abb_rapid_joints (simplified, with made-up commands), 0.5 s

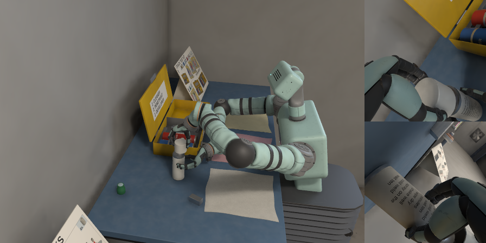R joints 89 30 -82 109 4 -62 25, 551 129 87, 99 13 -10, -13 99 -1, 45, tips 13 12 104, 17 70 105, 4 70 106. L joints 122 71 -87 111 105 -76 77, 553 131 180, 0 0 -100, -96 28 0, 44, tips 13 -6 105, 18 -63 105, 4 -63 106. Torso joints 158. Base. Camera 353 1289 946, 14 -86 -49, -98 -17 2
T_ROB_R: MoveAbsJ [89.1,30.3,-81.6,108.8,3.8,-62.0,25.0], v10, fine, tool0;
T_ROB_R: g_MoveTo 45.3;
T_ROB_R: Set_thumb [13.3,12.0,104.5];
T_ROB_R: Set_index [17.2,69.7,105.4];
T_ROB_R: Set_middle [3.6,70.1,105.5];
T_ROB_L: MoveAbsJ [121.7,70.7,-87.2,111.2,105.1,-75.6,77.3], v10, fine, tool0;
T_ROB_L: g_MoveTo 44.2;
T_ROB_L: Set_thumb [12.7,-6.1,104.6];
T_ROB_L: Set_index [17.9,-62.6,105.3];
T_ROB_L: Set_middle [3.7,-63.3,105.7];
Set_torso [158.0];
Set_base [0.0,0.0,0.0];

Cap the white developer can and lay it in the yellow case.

T_ROB_R: g_MoveTo 30.5;
T_ROB_R: Set_thumb [17.1,45.3,94.3];
T_ROB_R: Set_index [16.9,47.3,101.5];
T_ROB_R: Set_middle [3.4,57.7,102.6];
T_ROB_L: MoveAbsJ [121.3,70.7,-87.3,111.4,104.4,-75.2,77.6], v10, fine, tool0;
T_ROB_L: g_MoveTo 29.3;
T_ROB_L: Set_thumb [13.6,-21.1,103.6];
T_ROB_L: Set_index [17.3,-52.6,103.4];
T_ROB_L: Set_middle [4.0,-59.0,104.8];
Set_base [0.0,0.2,0.0];
